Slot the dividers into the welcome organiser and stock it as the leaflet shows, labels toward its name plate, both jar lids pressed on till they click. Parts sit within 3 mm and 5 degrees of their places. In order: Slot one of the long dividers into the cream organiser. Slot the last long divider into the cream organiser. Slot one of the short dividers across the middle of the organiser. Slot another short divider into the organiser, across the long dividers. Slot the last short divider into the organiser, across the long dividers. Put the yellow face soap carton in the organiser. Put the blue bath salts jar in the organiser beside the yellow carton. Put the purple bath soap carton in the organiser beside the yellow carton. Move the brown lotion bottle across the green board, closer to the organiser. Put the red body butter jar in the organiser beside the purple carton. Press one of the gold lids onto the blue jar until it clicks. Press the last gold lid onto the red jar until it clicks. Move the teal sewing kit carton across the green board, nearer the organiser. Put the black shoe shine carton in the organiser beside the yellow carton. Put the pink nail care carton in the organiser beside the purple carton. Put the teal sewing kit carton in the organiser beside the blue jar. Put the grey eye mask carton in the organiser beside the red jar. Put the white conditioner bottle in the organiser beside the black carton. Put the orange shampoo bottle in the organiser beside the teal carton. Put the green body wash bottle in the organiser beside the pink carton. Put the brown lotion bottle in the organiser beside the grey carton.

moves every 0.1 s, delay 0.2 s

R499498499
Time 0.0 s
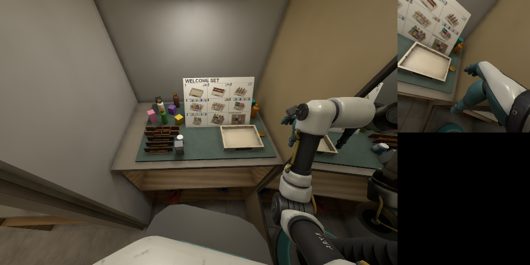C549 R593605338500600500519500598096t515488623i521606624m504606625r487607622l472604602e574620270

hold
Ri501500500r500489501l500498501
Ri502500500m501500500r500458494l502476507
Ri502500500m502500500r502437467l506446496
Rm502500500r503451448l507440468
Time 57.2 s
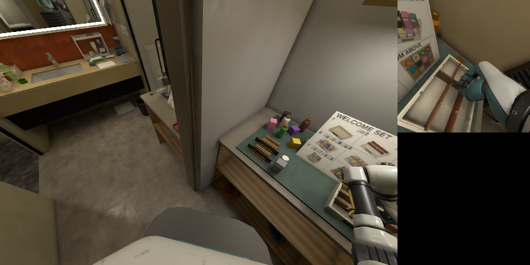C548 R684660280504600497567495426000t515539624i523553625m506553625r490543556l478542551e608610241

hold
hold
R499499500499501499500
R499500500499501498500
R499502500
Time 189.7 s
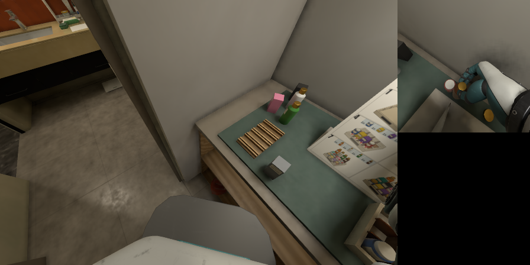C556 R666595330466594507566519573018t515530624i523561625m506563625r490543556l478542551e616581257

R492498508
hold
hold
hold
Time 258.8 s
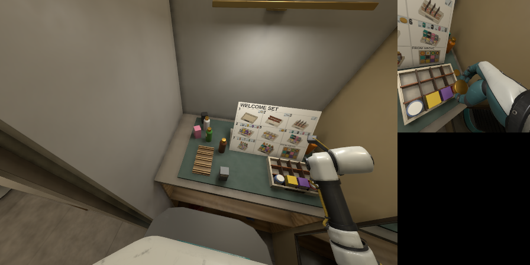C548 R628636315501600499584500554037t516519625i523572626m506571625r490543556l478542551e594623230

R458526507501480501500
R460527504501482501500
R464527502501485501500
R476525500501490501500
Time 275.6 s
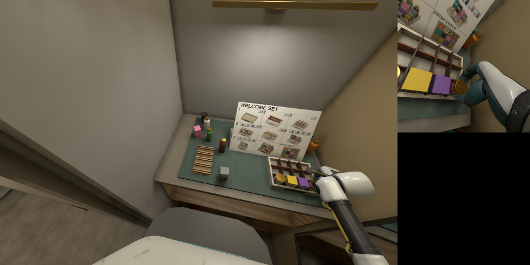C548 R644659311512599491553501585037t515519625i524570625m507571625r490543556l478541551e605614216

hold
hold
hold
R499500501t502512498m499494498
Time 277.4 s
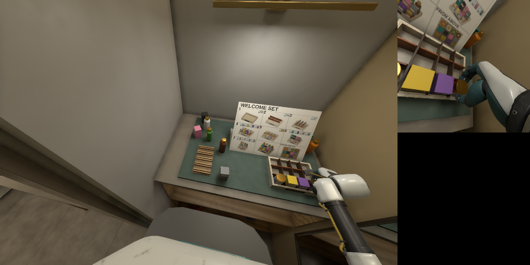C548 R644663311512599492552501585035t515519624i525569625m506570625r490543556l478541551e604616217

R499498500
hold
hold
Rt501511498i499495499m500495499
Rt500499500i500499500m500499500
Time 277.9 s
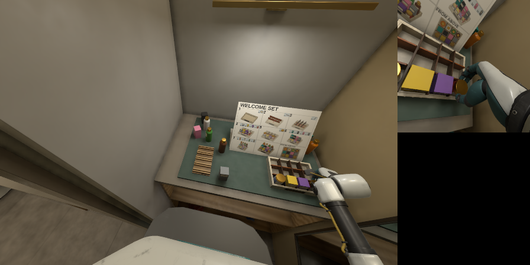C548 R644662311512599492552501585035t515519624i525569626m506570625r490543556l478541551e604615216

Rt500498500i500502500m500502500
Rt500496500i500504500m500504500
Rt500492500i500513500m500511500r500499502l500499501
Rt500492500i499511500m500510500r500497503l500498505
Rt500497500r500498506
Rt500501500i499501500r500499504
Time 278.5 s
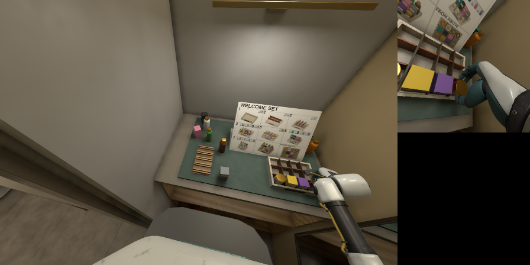C548 R644662311512599492552501585047t515514624i525575626m506575625r490542556l478541551e604615216

Rl501500502
Rr500500502l501500502
Rr500500502
Rr500500502l500500502
R499494500r500500502l500500502
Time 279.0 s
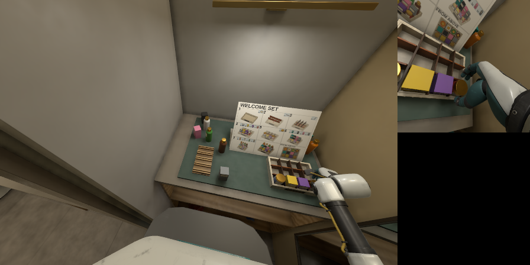C548 R644662311512599492552501585056t515511624i524582626m506582625r490540562l479539557e604615216

R499486500r500500502
R496475506r500500502
R490467516
R484461526500500499500
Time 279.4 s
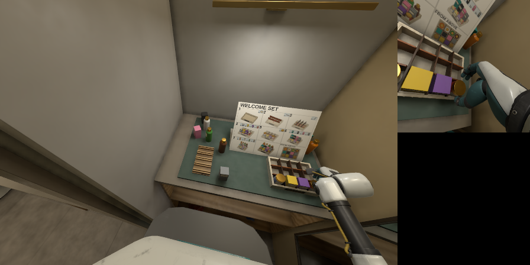C548 R644659311512599492552501585056t515511625i524582626m506582625r490540565l478539559e605614216

R481459532499500499500
R480457535499500499500
R479456537499500499500
R479457536
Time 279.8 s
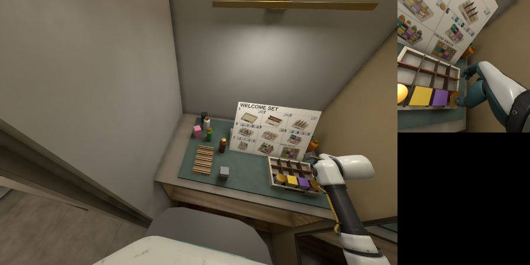C548 R637642323513599491552501585056t515511625i524582626m506582625r490540566l478539559e601619232

R479457536499500499500
R480458535
R481458535
R483463531500500499500
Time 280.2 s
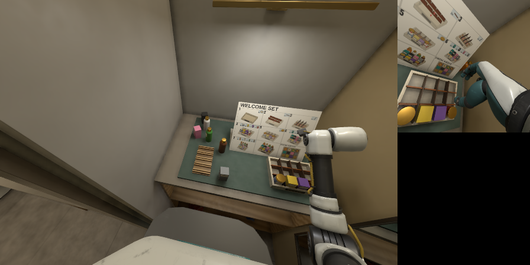C548 R629626337514599490552501585056t515511625i524582626m506582625r490540566l478539559e589620257

R486470524
R490481514
R495490506
hold
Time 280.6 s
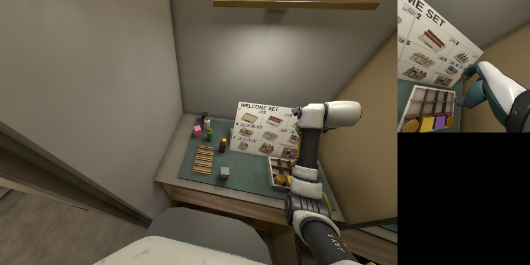C548 R624615346514598490552501585056t515511625i524582626m506582625r490540566l478539559e582616271

hold
hold
hold
B500498501
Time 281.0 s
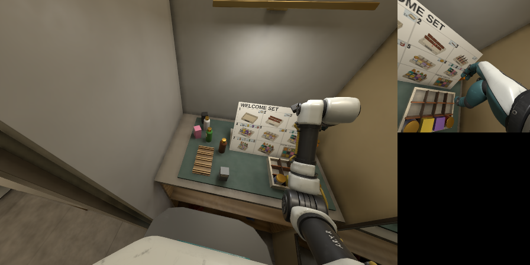C548 R624614347514598490552501585056t515511625i524582626m506582625r490540566l478539559e581615274

B500491502
B499482505
B498473507
B498465509
R502499498500500500500 B498458511
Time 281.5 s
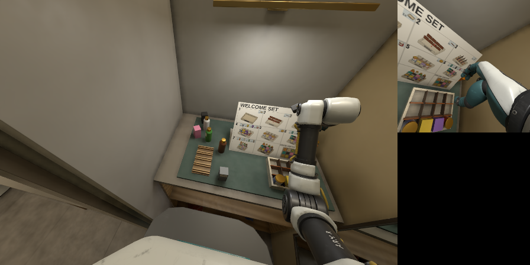C549 R625613347515598490552500585056t515511625i524582626m506582625r490540566l478539559e583615273

B498455512
B498454512
B498454512
B498456512
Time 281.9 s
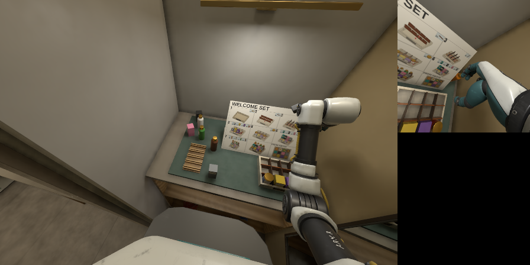C548 R624614347515598490552501585056t515511625i524582626m506582625r490540566l478539559e581615274

B498462511
B498468509
B498477506
B499486504
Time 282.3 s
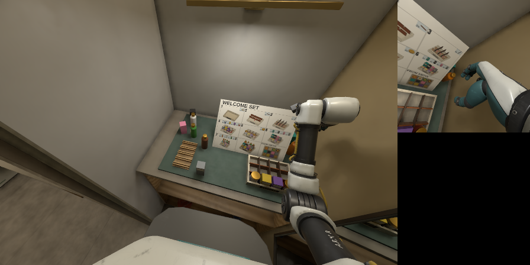C548 R623614347514598490552501585056t515511625i524582626m506582625r490540566l478539559e580615274

hold
hold
hold
hold
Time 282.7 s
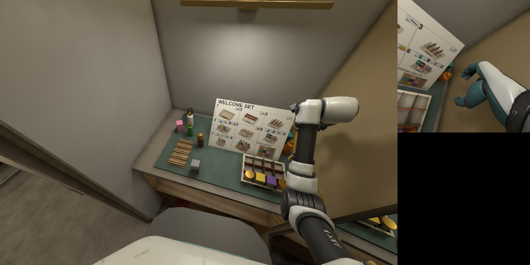C548 R623614348515598490552501585056t515511625i524582626m506582625r490540566l478539559e578615275

hold
hold
hold
hold
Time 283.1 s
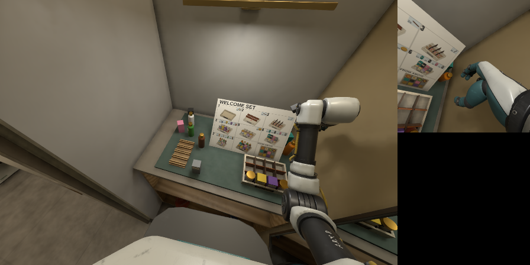C548 R624614347515598490552501585056t515511625i524582626m506582625r490540566l478539559e581615274

hold
hold
hold
R499499499
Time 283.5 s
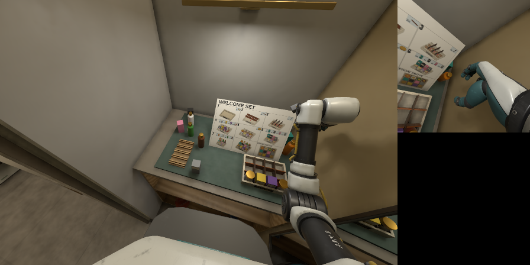C548 R624614347515598490552501585056t515511625i524582626m506582625r490540566l478539559e581615274

R499504499e502505499
R499511499e502512499
R498519499e502520499
R499524499e502525498
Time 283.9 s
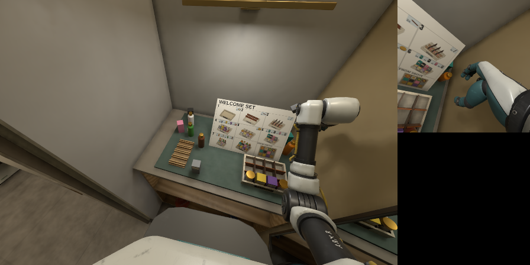C548 R624614347515598490552501585056t515511625i524582626m506582625r490540566l478539559e581615274

R499526500e502526498
R499524499e502525499
R498519499500500500500e503523501
R498519499e503523501
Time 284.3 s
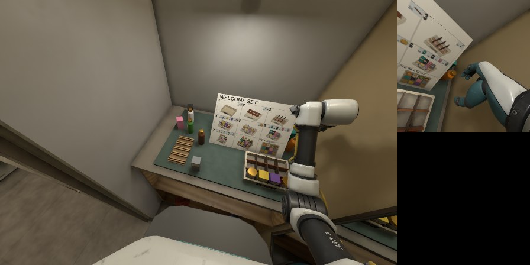C549 R624616346515598490552501585056t515511625i524582626m506582625r490540566l478539559e581616272

R499520500e503524501
R499520500e503524501
R499519499e504524501
R499520499e504524501
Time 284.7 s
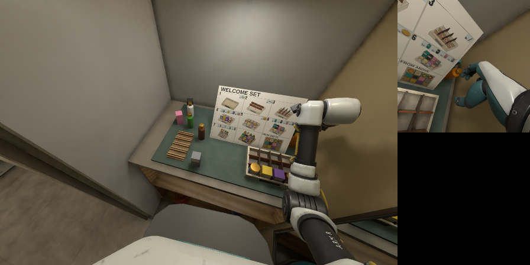C550 R623616345515598490552501585056t515511625i524582626m506582625r490540566l478539559e581616271

R499517499e504523502
R498510499e504519504
hold
hold
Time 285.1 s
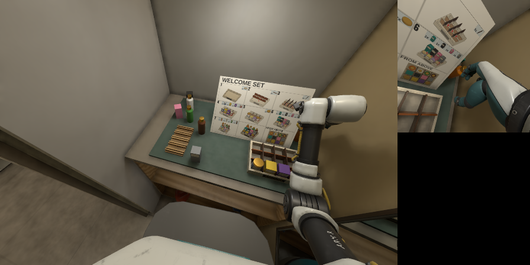C551 R623614342515598490552501585056t515511625i524582626m506582625r490540566l478539559e581617269

hold
R499499499
hold
hold
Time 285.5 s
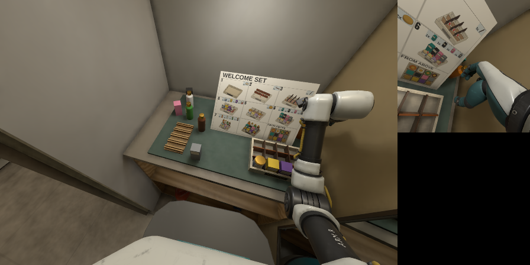C551 R622612341515598490552501585056t515511625i524582626m506582625r490540566l478539559e581615269

R503498505501499500500
R510496515501496501500
R516494523502494502500
R519494527502493503500
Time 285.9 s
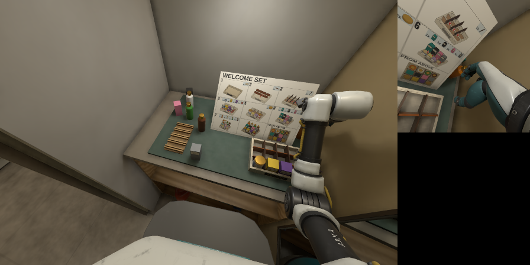C551 R624612342514599491551500586056t515511625i524582626m506582625r490540566l478539559e583613270

R518494528502493503500
R517494529502492502500
R516496530502492501500
R516498530502491500500
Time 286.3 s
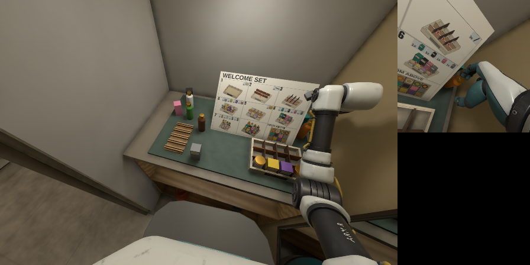C551 R630610352511599493544501590056t515511625i524582626m506582625r490540566l478539559e586607275

R516502530501490499500
R515507528500489498500
R512512526500488497500
R508515523500488497500
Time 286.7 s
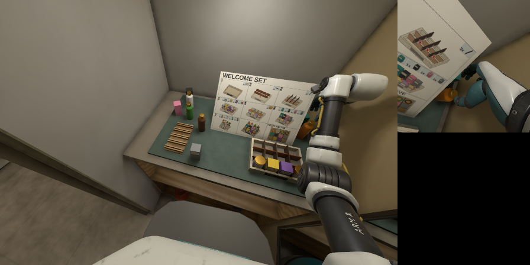C551 R638610366511599496531501595056t515511625i524582626m506582625r490540566l478539559e588594284

R504515519500489496500
R502513515500491496500
R501512511500492496500
R501510510501493496500
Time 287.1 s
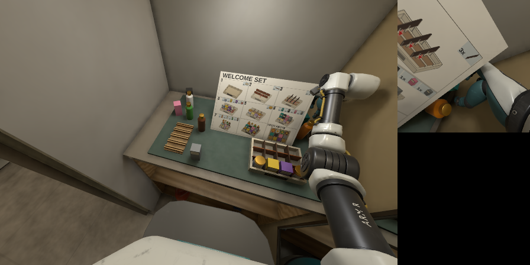C551 R642617375515599497516501599056t515511625i524582626m506582625r490540566l478539559e588586289

R500508507501494497500
hold
R498499500
hold
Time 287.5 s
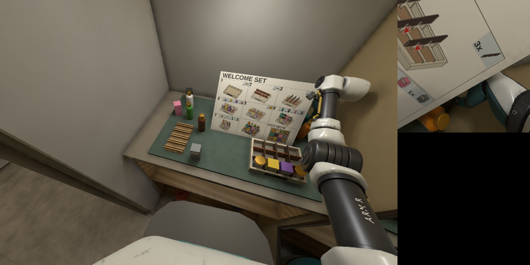C551 R643621379520598499507500600056t515511625i524582626m506582625r490540566l478539559e587583291

hold
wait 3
R498498498
hold
hold
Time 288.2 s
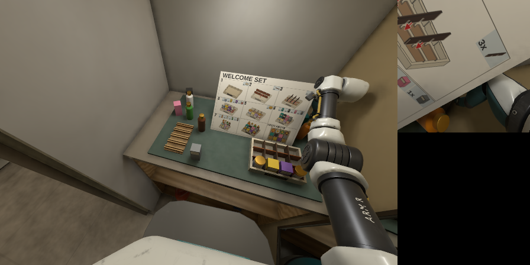C551 R643621379520598499507500600056t515511625i524582626m506582625r490540566l478539559e587583291

hold
R499498498
R499500498
R498503497
R498504497
R498504498
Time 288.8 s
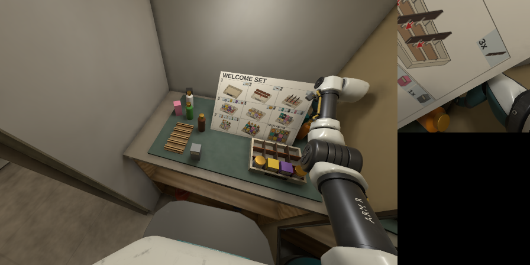C551 R643621379520598499507500600056t515511625i524582626m506582625r490540566l478539559e587583291

R499504499
R498505499
R498504499
R498504498
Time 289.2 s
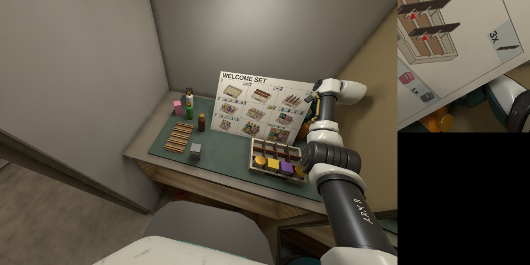C551 R643624378520598499507500600056t515511625i524582626m506582625r490540566l478539559e587584290

R498504498
R499504498
R499504499
R499503499
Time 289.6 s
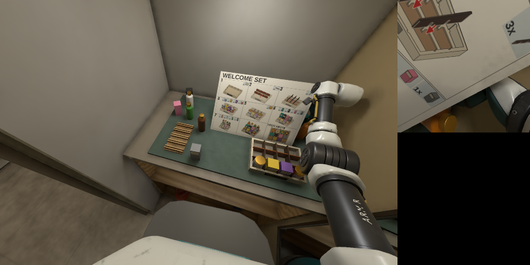C551 R642626378520598499507500600056t515511625i524582626m506582625r490540566l478539559e587585290

R498500499500500500500
hold
hold
hold
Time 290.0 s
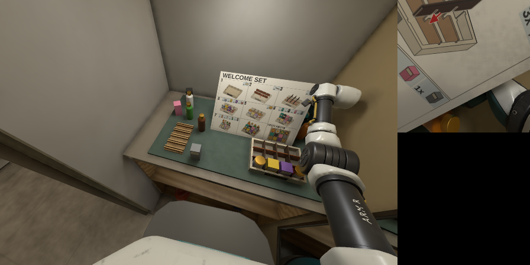C551 R642628378520598499507500600056t515511625i524582626m506582625r490540566l478539559e587585290

Rt500505500i500495500m500495500
hold
Rt500505500i500495500m500495500
Rt500504500i500494500m500495500
Rt500504500i500494500m500495500
Rt500504500i500493500m500495500
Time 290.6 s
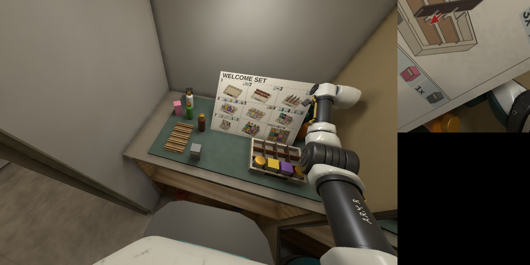C551 R642628378520598499507500600045t515516625i524576626m506577625r490540566l478539559e587585290

Rt500504500i500496500m500495500
Rt500500499i500499500m500498500
Rt500505499i500496499
Rt501510498i499494498m500497498r500500497l501500498
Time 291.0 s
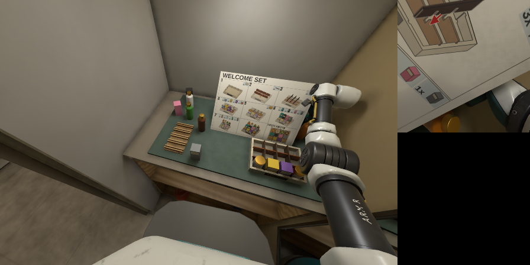C551 R642628378520598499507500600038t515518625i524571626m506572625r490540566l478539559e587585290

Rt501512498i499494498
Ri499494499m500496499r500500497l501500497
Rr500500497
Rl501500498
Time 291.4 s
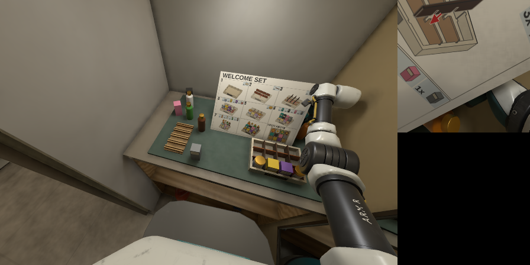C551 R642628378520598499507500600037t515519624i524570625m506571625r490540564l479539558e587585290

Rr500500497l500500498
hold
R499493499500501500500r500501497l500500498
R499486500500502501500
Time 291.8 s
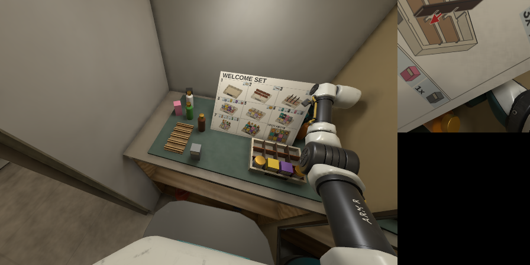C551 R642628378520598499507500600037t515519624i523570626m506571625r490540560l479539554e587585290

R500476501499507503500r500501498l500501498
R500470500497512505500
R499464497497515506500
R497461493499514505500r500501499l500501499
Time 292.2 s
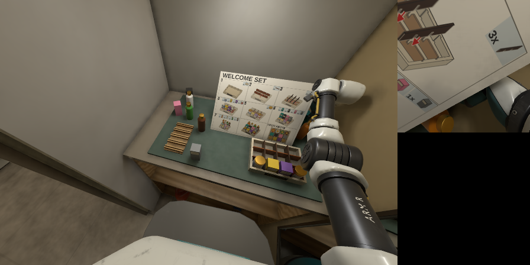C551 R643623379517599497513501599037t515519624i523570626m506571625r490541558l479540552e587582291

R495461487502509503500
R493463482504504501500
R491465479505500499500r499501499l500501499
R489466478505498498500
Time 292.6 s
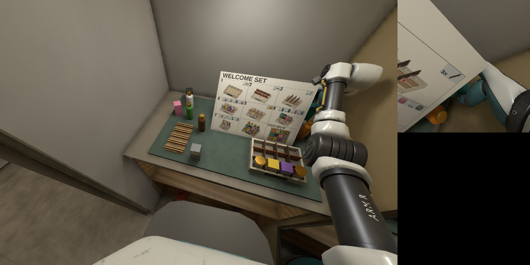C551 R642608376510599495529502596037t515519624i523570626m506571625r490542557l478541551e587579293

R489467476505496497500
R490467476504496496500
R491468474503496494500
R492470473502496493500
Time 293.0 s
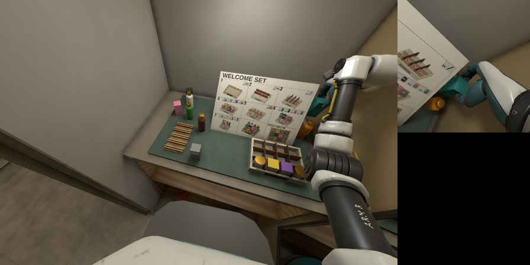C551 R638596367513599502526494596037t515519624i523570626m506571625r490542556l478542551e590589287

R487472473501496493500
R482474475499495494500
R474479480498495497500
R468483486497495500500
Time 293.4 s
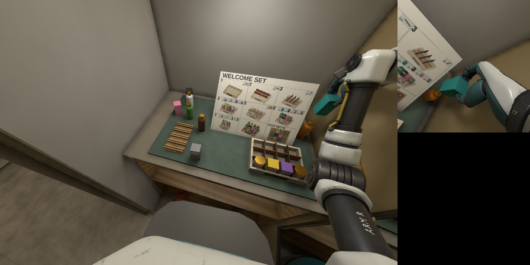C551 R635584357522597506521489597037t515519624i523570626m506571625r490542556l478542551e592594282

R466487490497495502500
R470489493497496503500
R480492496497497502500
hold
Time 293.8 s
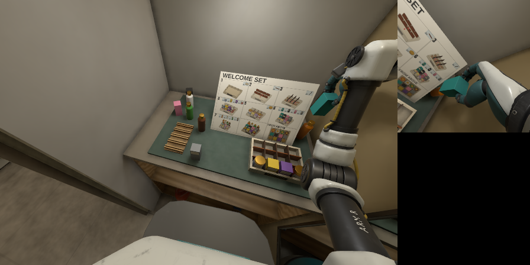C551 R622578352522597504514493599037t515519624i523570626m506571625r490542556l478542551e589595284

R497498499
hold
hold
B500501502
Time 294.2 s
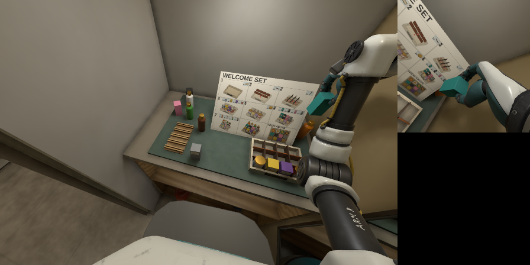C551 R620578351521598503512495599037t515519624i523570626m506571625r490542556l478542551e587594285

B498505511
B494511526
B491518541
B488524554
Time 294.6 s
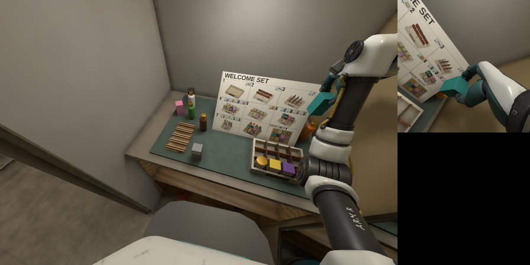C551 R620578351521598503512495599037t515519624i523570626m506571625r490542556l478542551e586594285

B485529564
B484531570
B484531572
B484529568
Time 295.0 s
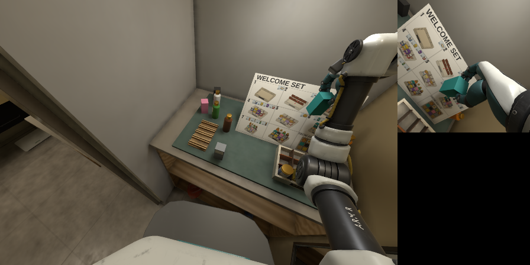C551 R619578351521598503512495599037t515519624i523570626m506571625r490542556l478542551e590594283

B486527561
B489522549
B492515535
B496508518
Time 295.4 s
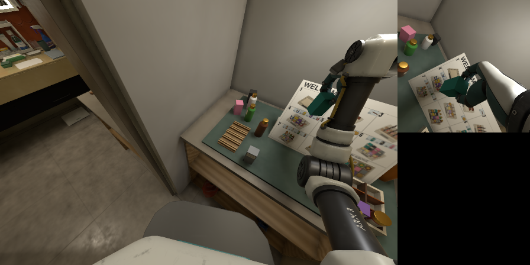C551 R621577351521598503512495599037t515519624i523570626m506571625r490542556l478542551e588594285

hold
hold
hold
hold
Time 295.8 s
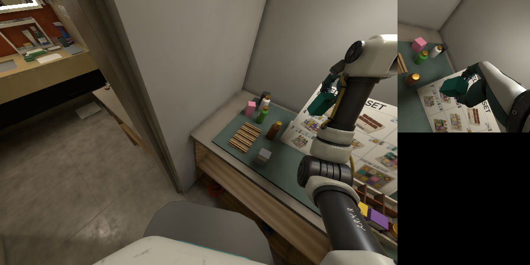C551 R621578351521598503512495599037t515519624i523570626m506571625r490542556l478542551e588594285

hold
hold
hold
R500498499
